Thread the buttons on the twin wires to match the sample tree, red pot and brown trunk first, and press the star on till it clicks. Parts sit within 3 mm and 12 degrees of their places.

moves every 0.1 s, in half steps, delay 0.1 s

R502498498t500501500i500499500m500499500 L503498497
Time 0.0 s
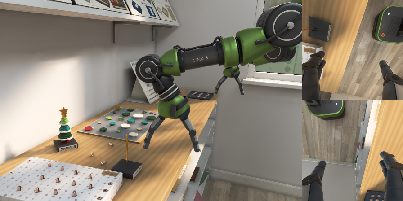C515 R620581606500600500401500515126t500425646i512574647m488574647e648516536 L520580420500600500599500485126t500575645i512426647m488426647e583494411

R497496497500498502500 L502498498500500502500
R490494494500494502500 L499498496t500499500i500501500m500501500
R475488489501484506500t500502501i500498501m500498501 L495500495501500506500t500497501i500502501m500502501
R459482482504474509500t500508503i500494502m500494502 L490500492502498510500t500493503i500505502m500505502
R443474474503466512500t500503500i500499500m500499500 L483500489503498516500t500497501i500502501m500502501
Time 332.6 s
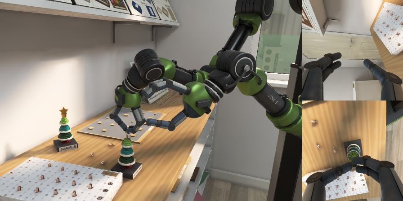C515 R485580443499600501589501455002t500491629i512507631m488513632e565542490 L503543392404513475513599503053t500535645i512465646m488465646e626563424

R502512502
R502514502m500494497
R502518502t500504497i500500499
R502498502t500505497i500499499m500493497
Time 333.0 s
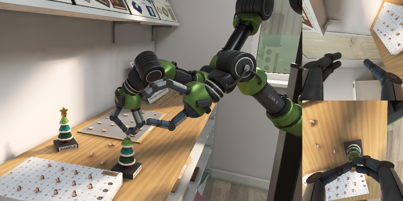C515 R485581443499600501589501455003t500491629i512507631m488514631e565543491 L503543392404513475513599503053t500535645i512465646m488465646e626563424

hold
hold
Rm500492496
hold
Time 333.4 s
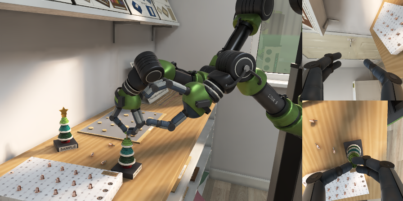C515 R485581443499600501589501455003t500491628i512507631m488514631e565543491 L503543392404513475513599503053t500535645i512465646m488465646e626563424

hold
R502494502t500503498i500500499m500493497
R502492502
R502486502
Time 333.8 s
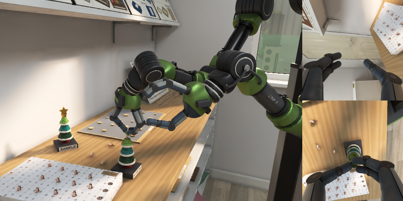C515 R485581443499600501589501455003t500491628i512507631m488514631e565543491 L503543392404513475513599503053t500535645i512465646m488465646e626563424

R502482502i500500501
R502480502
R502484502
hold
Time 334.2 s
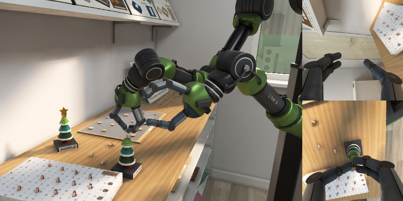C515 R485579443499600501589501455003t500490628i512506630m488513632e565542490 L503543392404513475513599503053t500535645i512465646m488465646e626563424

hold
R502498498
R503498492
R505498484
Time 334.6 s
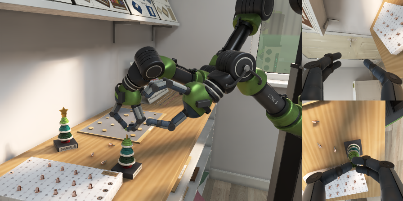C515 R485578443499600501589501455003t500490628i512506631m488513632e565542490 L503543392404513475513599503053t500535645i512465646m488465646e626563424

R506500477
R506500475
R506500473
R506500477
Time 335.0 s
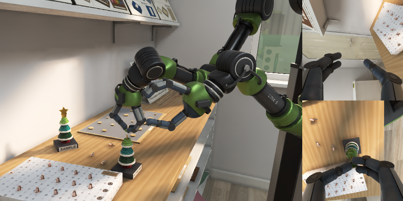C515 R486578440499600501589501455003t500490628i512506631m488513632e564541488 L503543392404513475513599503053t500535645i512465646m488465646e626563424

R505500484
R503500492
hold
R502498500
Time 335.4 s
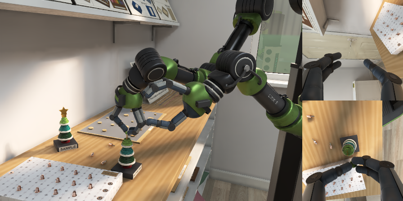C515 R486579437499600501589501455003t500490628i512506631m488513632e564539486 L503543392404513475513599503053t500535645i512465646m488465646e626563424

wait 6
R502498504
R503498508502500500500
R501498512
R499498514504500500500
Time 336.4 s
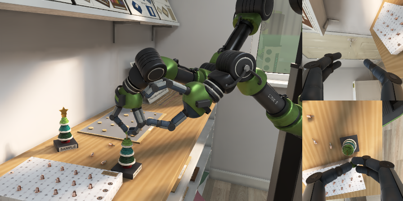C515 R486579437499600502589501455003t500490628i512506631m488513632e564539486 L503543392404513475513599503053t500535645i512465646m488465646e626563424

R499498516
R499498516
R499498516502500500500
R499498516504500500500
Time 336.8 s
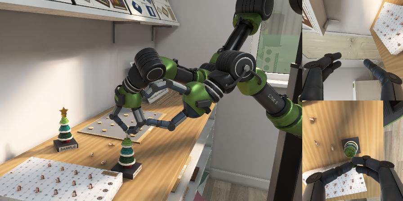C515 R486579439500600503589502455003t500490628i512506631m488513632e564540487 L503543392404513475513599503053t500535645i512465646m488465646e626563424

R499498516
R501498516504500500500
R501500516
R501502514502500502500
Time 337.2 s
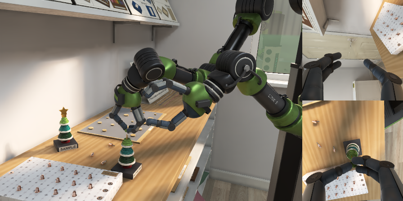C515 R485578441500600505589502455003t500490628i512506631m488513632e564540488 L503543392404513475513599503053t500535645i512465646m488465646e626563424

R501506512502500502500
R501510508
R502512504
R502512502
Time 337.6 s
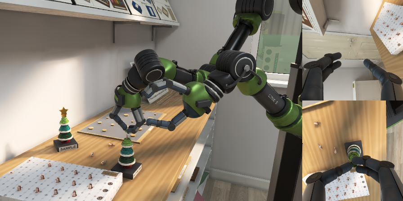C515 R485580443499600506589504455003t500490628i512506631m488513632e564541488 L503543392404513475513599503053t500535645i512465646m488465646e626563424

R502512502
R502514502
R502514502
R504514504
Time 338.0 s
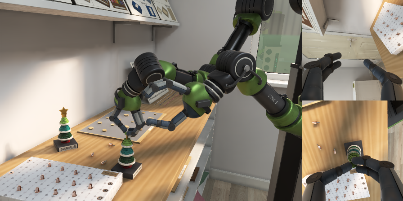C515 R485582443499600506589504455003t500490628i512506631m488513632e565541489 L503543392404513475513599503053t500535645i512465646m488465646e626563424

R502514504i500500499m500493496
R502512504i500499499
R502510504t500504498m500492495
hold
